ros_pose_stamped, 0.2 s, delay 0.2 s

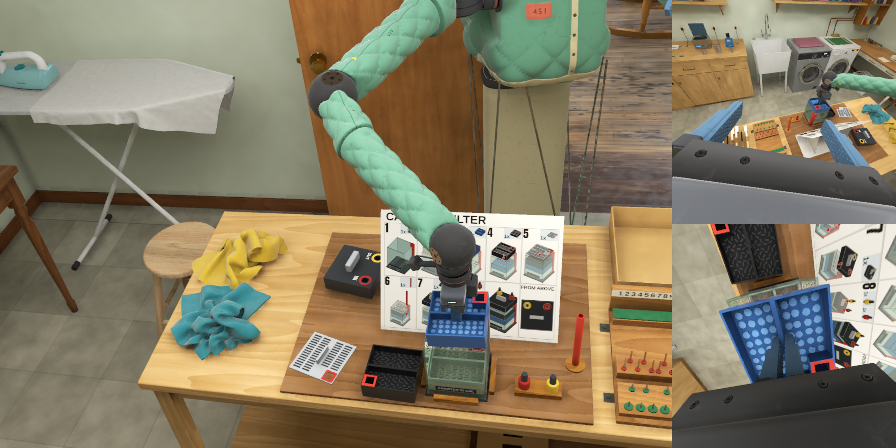R 924 -393 217, -6 2 -100, -97 25 6, 5. L 666 133 705, 75 -51 -43, -61 -78 -14, 110. Base. Camera 1973 -524 1394, -76 -6 -64, 3 99 -14
right_pose: {position: {x: 0.9243, y: -0.3928, z: 0.2168}, orientation: {x: 0.611, y: -0.791, z: -0.026, w: 0.020}}
right_gripper: {position: 0.0054}
left_pose: {position: {x: 0.6656, y: 0.1328, z: 0.7048}, orientation: {x: 0.785, y: -0.313, z: 0.522, w: 0.117}}
left_gripper: {position: 0.1100}
base: {forward: 0.0000, left: 0.0000, turn_left: 0.000}

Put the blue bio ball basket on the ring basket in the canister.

right_pose: {position: {x: 0.9266, y: -0.3978, z: 0.2113}, orientation: {x: 0.611, y: -0.791, z: -0.021, w: 0.022}}
right_gripper: {position: 0.0000}
left_pose: {position: {x: 0.6653, y: 0.1328, z: 0.7049}, orientation: {x: 0.785, y: -0.313, z: 0.522, w: 0.117}}
base: {forward: 0.0000, left: 0.0001, turn_left: 0.000}
